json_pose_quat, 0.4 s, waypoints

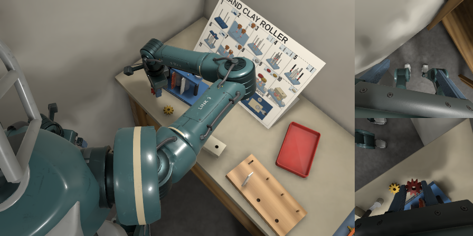R 464 -251 67, 0 -1 -100, 95 33 -1, 36. L 295 62 21, 17 -3 -99, -21 -98 -1, 110. Base. Camera -110 -255 981, 44 -6 -89, -8 -100 3
{"right": {"position": [0.464, -0.251, 0.067], "rotation": [0.001, 0.580, 0.815, -0.004], "gripper": 0.036}, "left": {"position": [0.295, 0.062, 0.021], "rotation": [0.006, 0.991, -0.105, 0.086], "gripper": 0.110}, "base": [0.000, 0.000, 0.000]}

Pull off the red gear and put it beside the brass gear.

{"right": {"position": [0.461, -0.246, 0.020], "rotation": [-0.001, 0.560, 0.828, -0.001], "gripper": 0.031}}
